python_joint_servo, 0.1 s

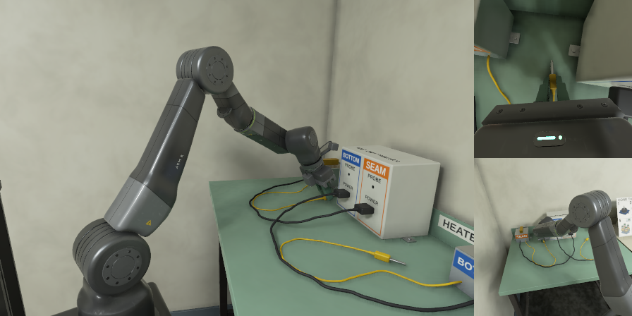R joints -12 40 76 -16 36 30, 724 34 15, 50 -7 -87, -14 -99 0, 13. Torso joints 256. Camera 17 -554 355, 50 83 -24, 85 -52 0
arm.servo_j([-0.201, 0.706, 1.319, -0.284, 0.635, 0.532])
arm.gripper.move(0.013)
torso.move(0.256)

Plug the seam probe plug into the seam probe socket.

arm.servo_j([-0.207, 0.684, 1.326, -0.283, 0.650, 0.534])
arm.gripper.move(0.000)
